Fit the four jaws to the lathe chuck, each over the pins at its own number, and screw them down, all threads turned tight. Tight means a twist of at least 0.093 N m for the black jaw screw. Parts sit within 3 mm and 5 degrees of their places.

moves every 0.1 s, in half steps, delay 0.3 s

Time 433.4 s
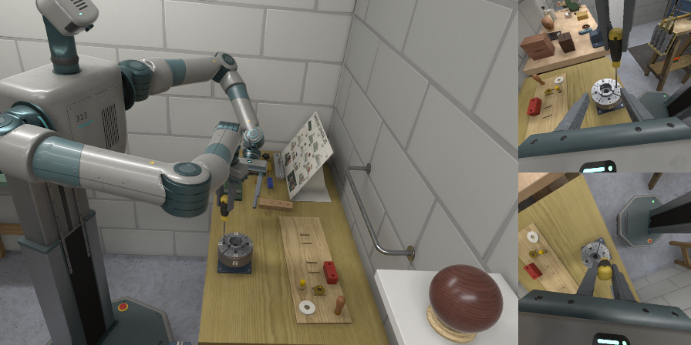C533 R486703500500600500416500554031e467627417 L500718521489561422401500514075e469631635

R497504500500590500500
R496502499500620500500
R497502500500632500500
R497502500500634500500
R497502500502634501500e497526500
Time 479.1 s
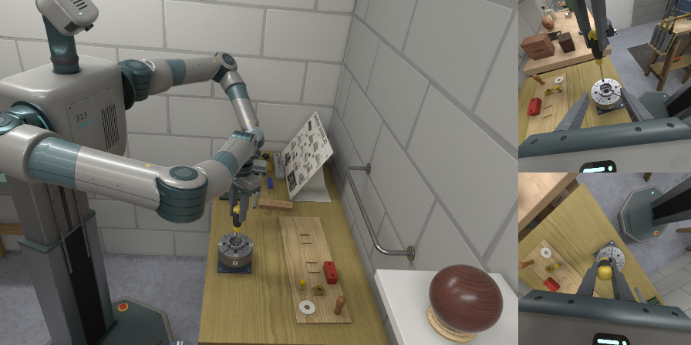C533 R497705490500600500427500569031e465626411 L500718521489561422401500514075e469631635

R496504499501626498500
R497504497501634498500
R498504499500636500500
R498504499500634500500
R498504499500634500500
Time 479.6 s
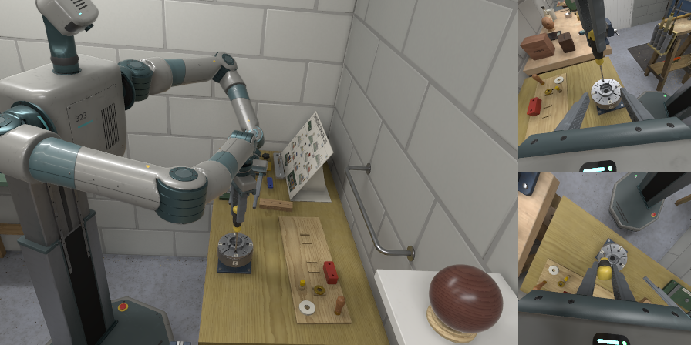C533 R497705490501600500464500593031e465627411 L500718521489561422401500514075e469631635

R497504497500634500500
R497504497500636500500
R497504497500636500500
R497504497500636500500
R497504497500636500500
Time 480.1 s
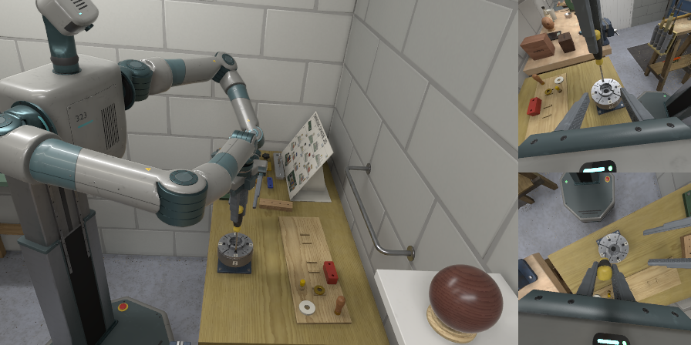C533 R497705490500600500562500579031e465629412 L500718521489561422401500514075e469631635

R497504497500636500500
R498504496500636500500
R498504496500634500500
R495504496500634500500
R495504496500634500500
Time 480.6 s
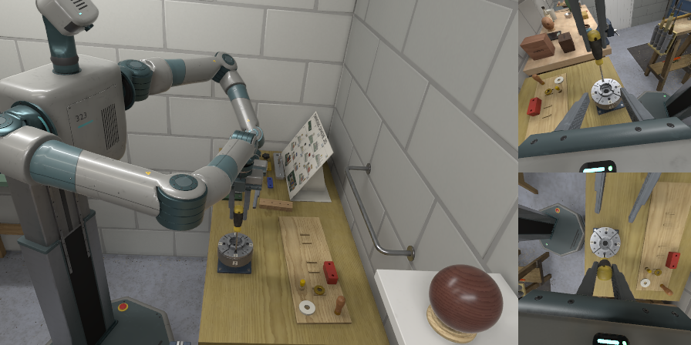C533 R497705490500600500599500486031e465632412 L500718521489561422401500514075e469631635

R495504496500636500500
R495504496500636500500
R494504498500636500500
R494504498500636500500
R494504498500634500500
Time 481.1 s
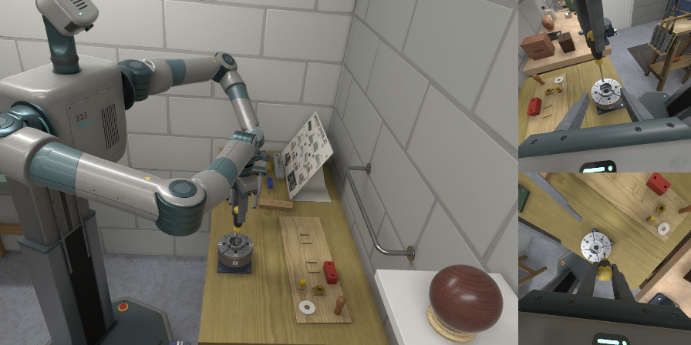C533 R497705490500600500538500407031e464635411 L500718521489561422401500514075e469631635

R494504498500628500500
R497496497502586501500
R497488497502530501500
R497486497500462500500
R496488499500410500500
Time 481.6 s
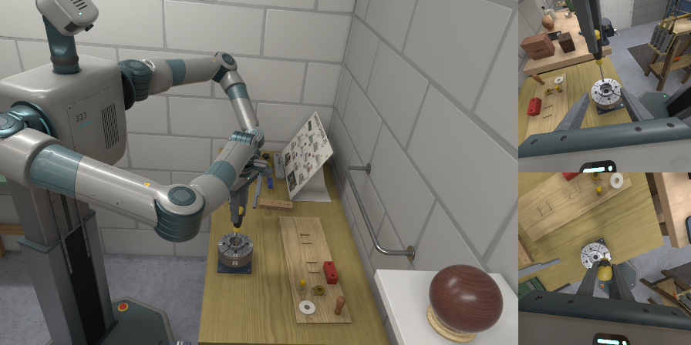C533 R497705490500600500440500420031e464639411 L500718521489561422401500514075e469631635

R497494500500378500500
R497498500500368500500
R497498500500364500500
R497498500500364500500
R497496500500364500500
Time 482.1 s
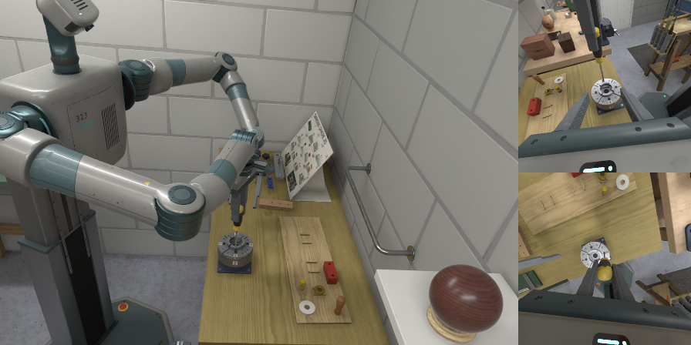C533 R497704489500600500465500406031e464637411 L500718521489561422401500514075e469631635

R497496500500366500500
R497496500500366500500
R496498499500364500500
R496498499500364500500
R496498499500364500500
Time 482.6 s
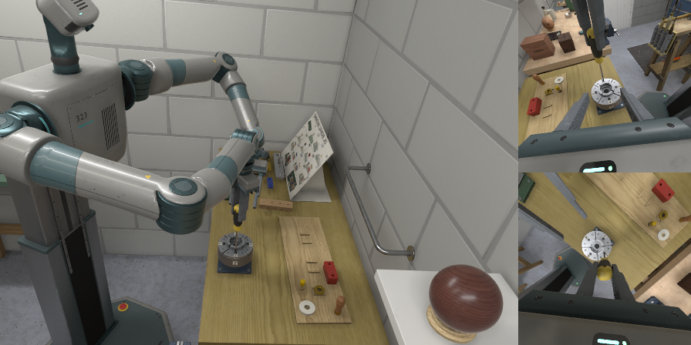C533 R497704490500600500565500424031e465633411 L500718521489561422401500514075e469631635

R497496500502364501500
R496498499502364501500
R496498499500364500500
R494498498500366500500
R496496499500366500500
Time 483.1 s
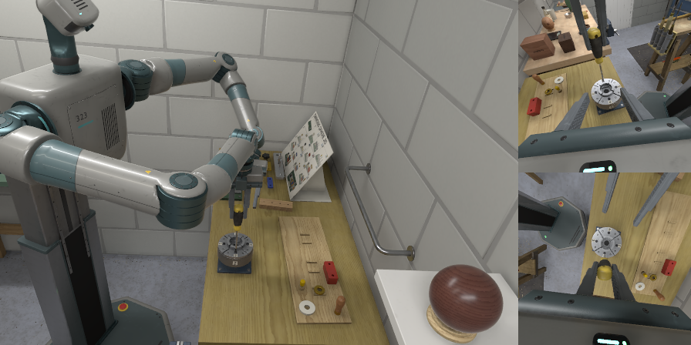C533 R497704490500600500598500519031e465630411 L500718521489561422401500514075e469631635

R497496497500364500500
R497496497500364500500
R497498497500364500500
R497498497500366500500
R497500497500380500500
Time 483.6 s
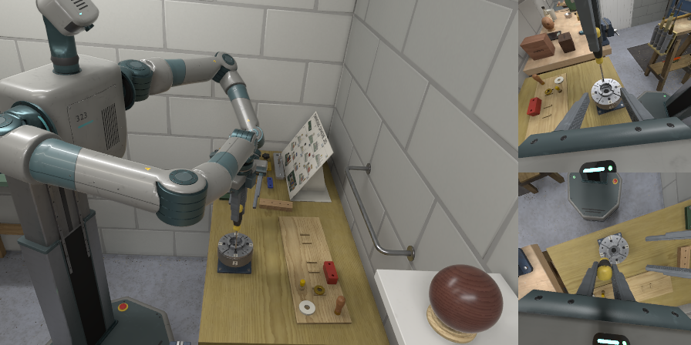C533 R497704490500600500531500595031e465628411 L500718521489561422401500514075e469631635

R497500497500402500500
R496502499498436499500
R496502499500466497500
R496504499
R497508497500496500500
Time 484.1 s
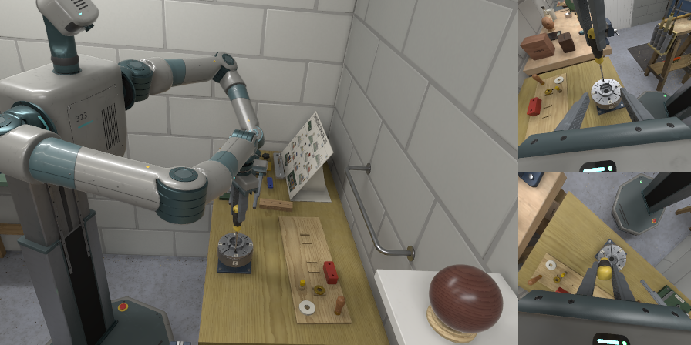C533 R497704490500600500439500580031e465626411 L500718521489561422401500514075e469631635

hold
hold
R496504499
hold
hold
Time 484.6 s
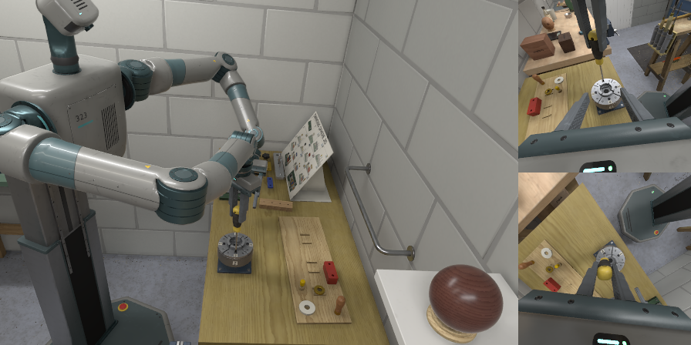C533 R497705490500600500428500569031e465627411 L500718521489561422401500514075e469631635

R497504497502546501500
R497504497502594501500
R497504497500626500500
R496504499500634500500
R497504500500634500500
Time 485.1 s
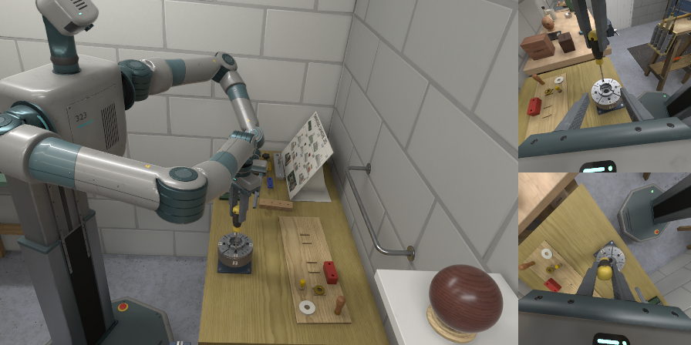C533 R497705490500600500433500574031e465627411 L500718521489561422401500514075e469631635

R497504500500634500500
R498504499500634500500
R497504497500636500500
R497504497500636500500
R497504497500636500500
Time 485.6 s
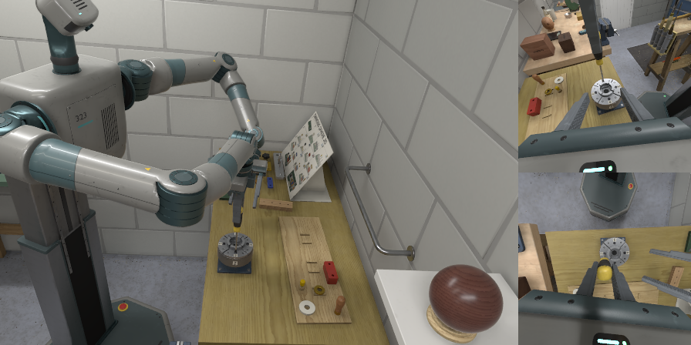C533 R497706490500600500526500597031e465629411 L500718521489561422401500514075e469631635

R497504497500636500500
R497504497500636500500e497526503
R497504497500636500500
R497504495500634500500
R495504496500634500500
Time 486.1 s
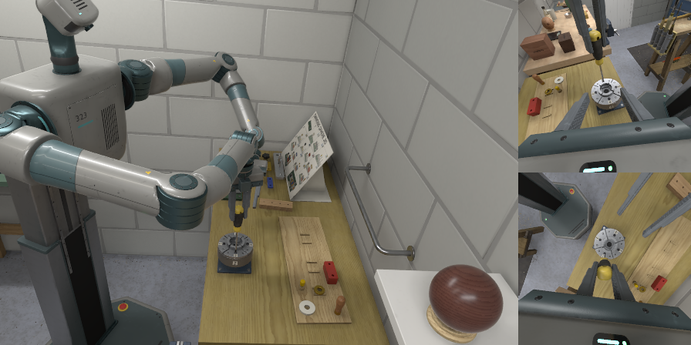C533 R497706490500600500596500526031e465631411 L500718521489561422401500514075e469631635

R495504496500634500500
R495504496500636500500
R495504496500636500500
R495506496500636500500
R495506496500636500500
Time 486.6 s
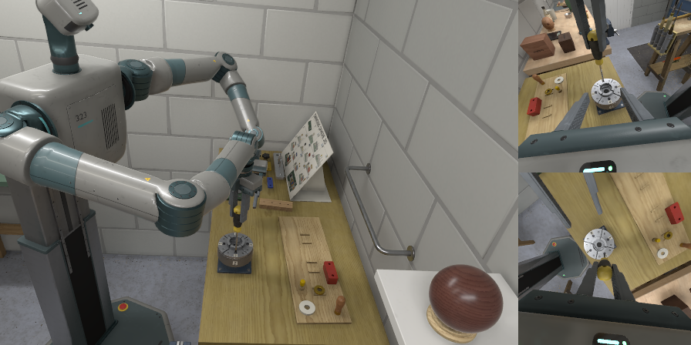C533 R497706490500600500572500430031e464636411 L500718521489561422401500514075e469631635

R495506496502636501500
R495506496502636501500
R497504497502628501500
R496498499499586502500
R496490499499530502500
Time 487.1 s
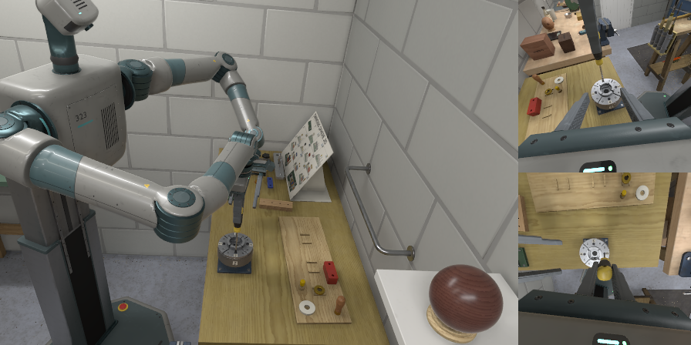C533 R497706490500600500475500403031e464640411 L500718521489561422401500514075e469631635

R496488499500462500500e509462502
R496488499500408500500e510450501
R497492497500378500500
R497496497500368500500
R498496499500366500500
